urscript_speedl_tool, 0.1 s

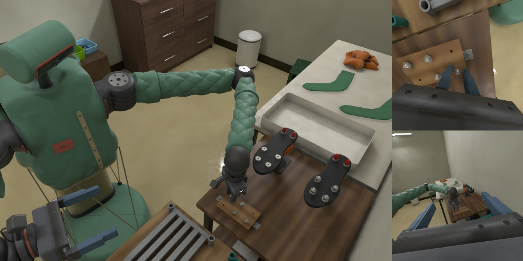R -192 521 295, 85 7 52, 52 -9 -85, 110. L 138 894 572, 0 100 0, -32 0 95, 27. Camera 928, 0 70 72, 100 -1 0

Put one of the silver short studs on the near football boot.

speedl(in_tool([0.000, 0.000, 0.000, 0.00, 0.00, 0.00]), a=5) # right
rq_move(0) # right
speedl(in_tool([0.000, 0.000, 0.000, 0.00, 0.00, 0.00]), a=5) # left
rq_move(240) # left
